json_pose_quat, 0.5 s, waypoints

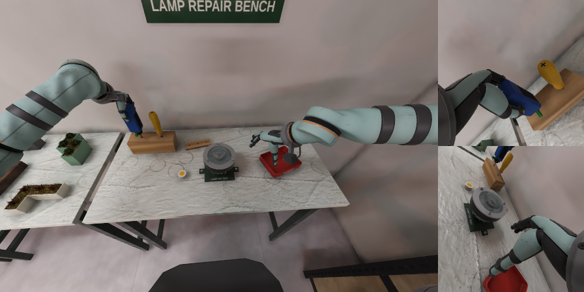R 450 -179 152, 0 0 -100, 84 55 0, 81, tips 13 -10 103, 18 89 104, 3 90 105. L 638 288 190, 0 0 -100, -100 2 0, 37, tips 13 -13 105, 18 -63 105, 4 -63 104. Base. Head -4 40. Camera 150 -6 536, 67 -6 -74, -8 -100 1
{"right": {"position": [0.450, -0.179, 0.152], "rotation": [0.000, -0.476, -0.879, 0.000], "gripper": 0.081, "thumb": [0.013, -0.010, 0.103], "index": [0.018, 0.089, 0.104], "middle": [0.003, 0.090, 0.105]}, "left": {"position": [0.638, 0.288, 0.190], "rotation": [0.002, 0.701, -0.714, -0.001], "gripper": 0.037, "thumb": [0.013, -0.013, 0.105], "index": [0.018, -0.063, 0.105], "middle": [0.004, -0.063, 0.104]}, "base": [0.000, 0.000, 0.000], "head": [-0.077, 0.700]}

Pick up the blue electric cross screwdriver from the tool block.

{"left": {"position": [0.638, 0.288, 0.202], "gripper": 0.021, "thumb": [0.016, -0.046, 0.094], "index": [0.017, -0.038, 0.098], "middle": [0.004, -0.052, 0.102]}, "head": [-0.075, 0.699]}
